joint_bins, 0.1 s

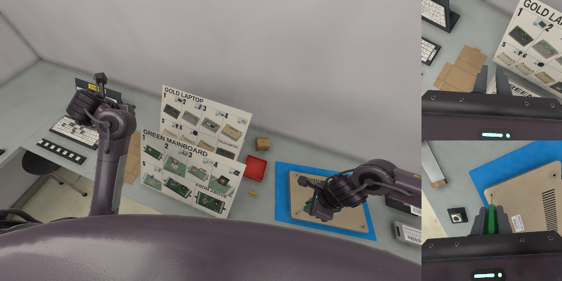R joints 59 82 -100 120 -55 -23 -126, 285 -333 146, 0 0 -100, 92 -38 0, 17. L joints 4 9 0 122 67 -95 122, 494 330 330, 56 6 -83, 10 -99 0, 14. Torso joints 917. Base. Camera 123 5 813, 52 5 -85, 9 -100 0

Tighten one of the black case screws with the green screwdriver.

128 129 128 128 129 129 129 0 128 128 128 128 128 128 128 33 128 128 128 128
